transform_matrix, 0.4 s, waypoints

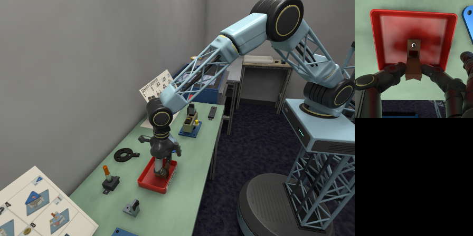R 751 364 936, 1 -3 -100, -15 -99 3, 23, tips 0 -25 175, 30 95 176, 0 21 177, -30 94 176. Camera 573 858 1511, 19 -82 -53, -98 -20 -4
matrix: 0.989 -0.146 0.008 0.751 -0.146 -0.989 -0.030 0.364 0.012 0.029 -1.000 0.936; gripper: 0.023; thumb: 0.000 -0.025 0.175; index: 0.030 0.095 0.176; middle: 0.000 0.021 0.177; ring: -0.030 0.094 0.176

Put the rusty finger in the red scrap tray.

matrix: 0.989 -0.146 0.012 0.751 -0.146 -0.989 -0.029 0.364 0.016 0.027 -1.000 0.930; gripper: 0.009; thumb: 0.000 -0.003 0.166; middle: 0.000 -0.012 0.161
